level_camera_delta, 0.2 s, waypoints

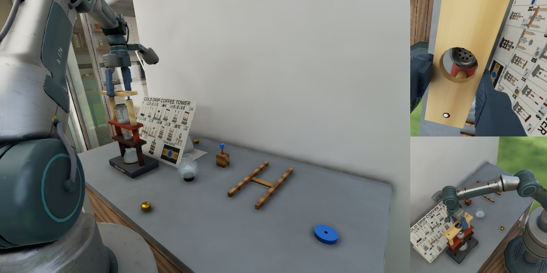R -323 98 852, 2 100 -4, 67 2 74, 57. Base. Camera 423, -3 34 94, 100 7 0

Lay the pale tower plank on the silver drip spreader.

R500506500500500500492 B500500500
